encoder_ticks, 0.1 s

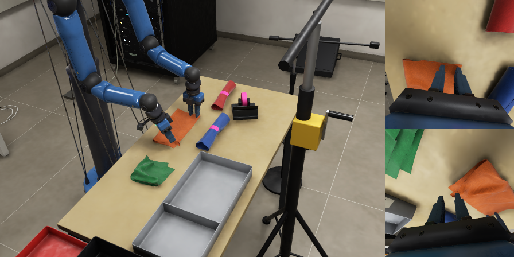R joints 4 2 93 15 -83 -59, 499 -186 65, 22 25 -94, -81 58 -4, 26. L joints -19 12 74 0 -88 -72, 483 77 21, -2 0 -100, 100 -2 -2, 25. Torso joints 840. Base. Camera 1289 -1346 1165, -40 69 -60, 89 46 -6
2092,2073,3106,2222,1103,1379,26,1833,2190,2895,2050,1047,1225,25,840,0,0,2048

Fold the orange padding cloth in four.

2075,2087,3095,2202,1087,1465,26,1832,2186,2892,2048,1060,1232,25,840,0,0,2048
